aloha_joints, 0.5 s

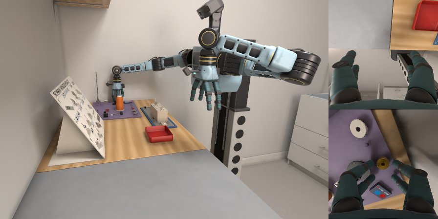R joints 64 60 -67 57 -100 83 -67, 515 -519 28, 0 0 -100, -48 -88 0, 38, tips 18 -27 131, 19 27 131, -19 27 131, -19 -27 131. L joints 97 103 -75 138 -75 106 -54, 285 360 220, 0 0 -100, 0 -100 0, 112, tips 19 66 131, 19 -66 131, -19 -66 131, -19 66 131. Torso joints 680. Base. Camera 658 1001 406, -30 -91 -29, -95 31 2
[1.691, 1.805, -1.306, 2.402, -1.302, 1.845, -0.939, 1.00, 0.019, 0.066, 0.131, 0.019, -0.066, 0.131, -0.019, -0.066, 0.131, -0.019, 0.066, 0.131, 1.125, 1.056, -1.177, 0.990, -1.752, 1.453, -1.164, 0.34, 0.018, -0.027, 0.131, 0.019, 0.027, 0.131, -0.019, 0.027, 0.131, -0.019, -0.027, 0.131, 0.680, 0.000, 0.000, 0.000]

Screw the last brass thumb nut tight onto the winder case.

[1.691, 1.805, -1.307, 2.402, -1.302, 1.845, -0.939, 1.00, 0.019, 0.066, 0.131, 0.019, -0.066, 0.131, -0.019, -0.066, 0.131, -0.019, 0.066, 0.131, 1.122, 1.053, -1.177, 0.987, -1.753, 1.448, -1.165, 0.18, 0.018, -0.021, 0.130, 0.019, 0.017, 0.129, -0.019, 0.018, 0.129, -0.019, -0.018, 0.130, 0.680, 0.000, 0.000, 0.000]
